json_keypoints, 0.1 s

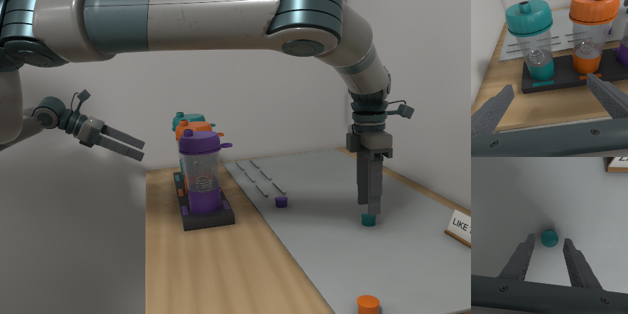R 404 -742 56, 0 0 -100, -91 -41 0, 50. L 528 -104 131, 43 -75 -50, -87 -50 0, 128. Base. Camera -540 -792 427, 90 34 -26, 33 -94 -7
{"right": {"points": [403.1, -741.4, 175.7, 435.3, -727.4, 55.8, 371.7, -756.1, 55.6]}, "left": {"points": [476.1, -14.2, 191.6, 463.3, -140.9, 131.3, 591.8, -67.5, 131.4]}, "base": [0.0, 0.0, 0.000]}

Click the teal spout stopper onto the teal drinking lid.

{"right": {"points": [403.4, -741.6, 151.0, 435.7, -727.7, 31.0, 372.0, -756.4, 30.9]}, "left": {"points": [476.4, -14.6, 191.5, 463.6, -141.3, 131.0, 592.1, -67.9, 131.2]}}
